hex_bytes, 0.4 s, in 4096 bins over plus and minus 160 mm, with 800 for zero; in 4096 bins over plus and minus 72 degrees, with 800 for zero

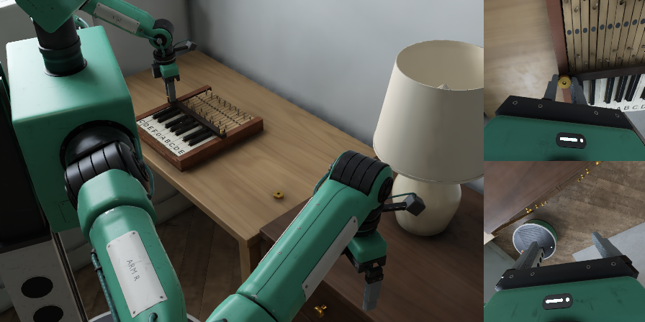R 141 766 666, 0 100 0, 33 0 -94, 110. L -276 970 1613, 0 100 0, 36 0 -93, 26. Base. Camera 1824, -3 61 79, 100 5 0

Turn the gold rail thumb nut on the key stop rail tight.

8008008008008008000007FF80180C8028015F1A19800800800
